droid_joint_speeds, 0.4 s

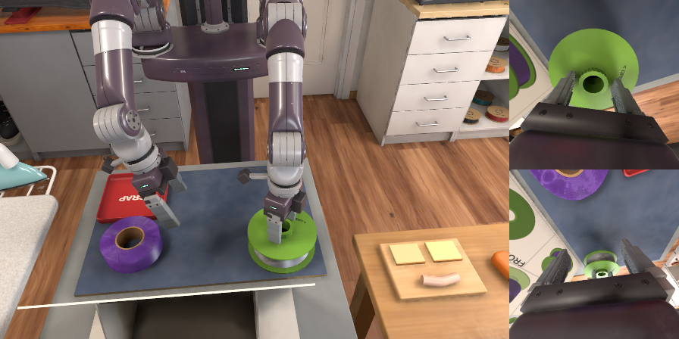R joints -2 52 15 64 24 49 -99, 581 -99 155, 3 31 -95, -100 9 0, 94. L joints -6 67 12 50 0 51 62, 604 133 81, 1 0 -100, -83 55 0, 68. Torso joints 745. Base. Camera 1146 38 755, -74 5 -67, 8 100 -2

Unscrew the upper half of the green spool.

[0.00, 0.00, 0.00, 0.00, 0.00, 0.00, 0.00, 0.00, 0.00, 0.00, 0.00, -0.01, 0.00, 0.01, -2.09, 0.28, 0.000, 0.000, 0.000, 0.000]
